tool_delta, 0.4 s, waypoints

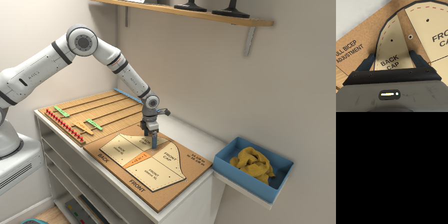R -24 637 925, 7 100 3, 42 0 -91, 103. Base. Camera 665, 5 45 89, 99 -10 0

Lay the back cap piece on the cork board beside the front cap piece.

R500500500500500500507 B500500500
